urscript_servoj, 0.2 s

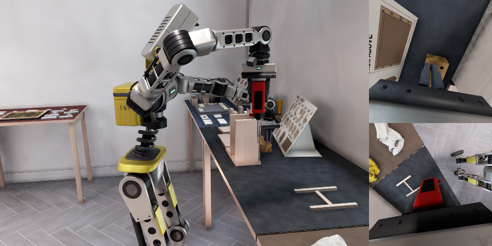R joints 139 34 -124 85 -51 92 134, 459 -201 1221, 1 0 -100, -100 8 -1, 42. L joints 80 44 -105 42 102 -70 -77, 541 454 865, 0 0 -100, -96 -28 0, 6. Torso joints 462. Base. Camera 420 -1331 1432, -19 95 -25, 98 18 -3
servoj([2.4296, 0.5862, -2.1577, 1.4758, -0.8940, 1.6094, 2.3449]) # right
rq_move(158) # right
servoj([1.3885, 0.7754, -1.8322, 0.7310, 1.7781, -1.2145, -1.3499]) # left
rq_move(241) # left
set_torso([0.462])
set_base([0.000, 0.000, 0.0000])

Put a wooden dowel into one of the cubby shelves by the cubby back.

servoj([2.4312, 0.5858, -2.1567, 1.4747, -0.8932, 1.6114, 2.3451]) # right
rq_move(181) # right
servoj([1.3877, 0.7762, -1.8319, 0.7313, 1.7777, -1.2141, -1.3501]) # left
rq_move(255) # left
